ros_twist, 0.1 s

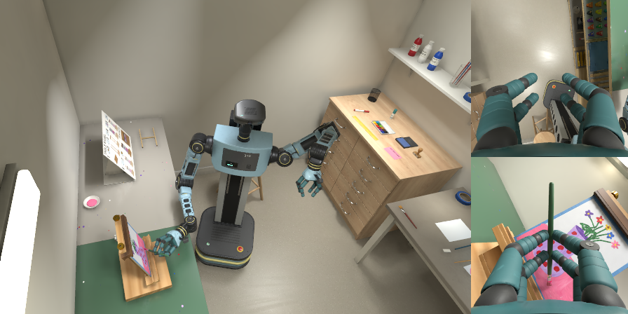R 631 -314 198, 85 -52 7, -32 -42 85, 1, tips 19 -7 131, 19 10 131, -19 9 130, -19 -8 130. L 340 337 455, 31 0 -95, 26 -96 9, 36, tips 19 26 131, 19 -26 131, -19 -26 131, -19 26 131. Base. Camera 1331 -36 1589, -71 1 -70, -11 99 12

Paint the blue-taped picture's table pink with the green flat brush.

right_twist: {linear: {x: -0.024, y: 0.031, z: 0.013}, angular: {x: -0.01, y: 0.00, z: 0.03}}
right_gripper: {position: 0.000}
right_thumb: {thumb_x: 0.000, thumb_y: 0.000, thumb_z: 0.000}
right_index: {index_x: 0.000, index_y: 0.000, index_z: 0.000}
right_middle: {middle_x: 0.000, middle_y: 0.000, middle_z: 0.000}
right_ring: {ring_x: 0.000, ring_y: 0.000, ring_z: 0.000}
left_twist: {linear: {x: 0.000, y: 0.000, z: 0.000}, angular: {x: 0.00, y: 0.00, z: 0.00}}
left_gripper: {position: 0.036}
left_thumb: {thumb_x: 0.000, thumb_y: 0.000, thumb_z: 0.000}
left_index: {index_x: 0.000, index_y: 0.000, index_z: 0.000}
left_middle: {middle_x: 0.000, middle_y: 0.000, middle_z: 0.000}
left_ring: {ring_x: 0.000, ring_y: 0.000, ring_z: 0.000}
cmd_vel: {linear: {x: 0.000, y: 0.000}, angular: {z: 0.00}}
